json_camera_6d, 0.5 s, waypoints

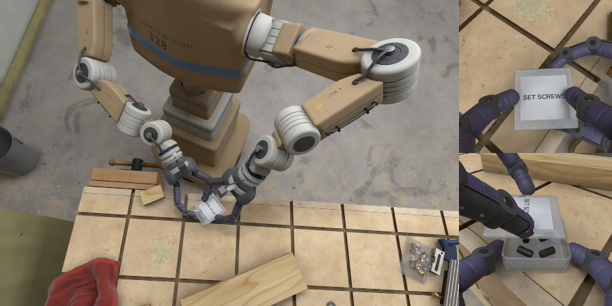R -74 145 708, 52 85 10, -81 53 -26, 54, tips 0 -35 146, 0 36 146. L -41 146 664, -56 62 55, -59 -77 25, 43, tips 0 36 146, 0 -23 146. Camera 733, 6 -35 -93
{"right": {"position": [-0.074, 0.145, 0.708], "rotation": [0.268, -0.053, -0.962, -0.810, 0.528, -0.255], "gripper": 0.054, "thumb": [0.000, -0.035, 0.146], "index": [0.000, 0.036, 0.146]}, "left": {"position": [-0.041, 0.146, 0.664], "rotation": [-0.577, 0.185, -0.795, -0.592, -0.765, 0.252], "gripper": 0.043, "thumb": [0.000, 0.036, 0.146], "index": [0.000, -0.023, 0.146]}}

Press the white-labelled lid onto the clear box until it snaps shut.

{"right": {"position": [-0.073, 0.145, 0.708], "rotation": [0.269, -0.053, -0.962, -0.810, 0.527, -0.256], "gripper": 0.039, "thumb": [0.000, -0.021, 0.143], "index": [0.000, 0.015, 0.142]}, "left": {"position": [-0.051, 0.154, 0.676], "rotation": [-0.575, 0.183, -0.798, -0.593, -0.765, 0.251], "gripper": 0.028, "thumb": [0.000, 0.012, 0.139], "index": [0.000, 0.010, 0.130]}}
